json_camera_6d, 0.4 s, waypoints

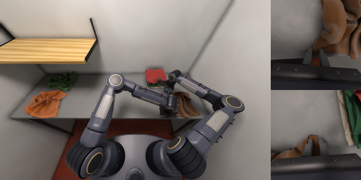R 249 37 797, -10 61 79, 18 -77 62, 17. L 238 181 679, 21 49 84, 98 -10 -19, 18. Base. Head 0 52. Camera 1468, 0 -61 -79
{"right": {"position": [0.249, 0.037, 0.797], "rotation": [-0.979, -0.202, 0.029, 0.177, -0.766, 0.618], "gripper": 0.017}, "left": {"position": [0.238, 0.181, 0.679], "rotation": [0.008, -0.865, 0.501, 0.978, -0.099, -0.186], "gripper": 0.018}, "base": [0.000, 0.000, 0.000], "head": [0.000, 0.908]}

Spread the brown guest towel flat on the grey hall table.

{"right": {"position": [0.249, 0.040, 0.798], "rotation": [-0.979, -0.202, 0.028, 0.176, -0.766, 0.618], "gripper": 0.011}, "left": {"position": [0.238, 0.181, 0.679], "rotation": [0.009, -0.867, 0.499, 0.978, -0.097, -0.186], "gripper": 0.010}, "base": [0.000, 0.000, 0.000], "head": [0.002, 0.906]}
